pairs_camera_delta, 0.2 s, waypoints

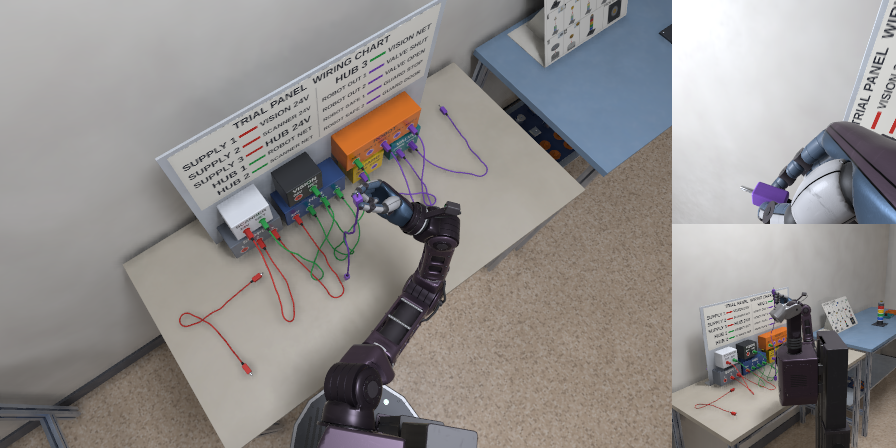R 42 -42 831, -73 16 -66, -49 -80 35, 4, tips 15 27 105, 14 49 105, 5 38 53, -9 36 47, -19 35 43. Base. Camera 1322, -1 -38 -92

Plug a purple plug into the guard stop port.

position x=+0 y=+0 z=+0 grip=-4 thumb thumb_x=+1 thumb_y=+10 thumb_z=-3 index index_x=+1 index_y=-9 index_z=-3 middle middle_x=+0 middle_y=+0 middle_z=+1 ring ring_x=+0 ring_y=-1 ring_z=+1 little little_x=+0 little_y=+0 little_z=+0 | base forward=+0 left=+0 turn_left=+0.0
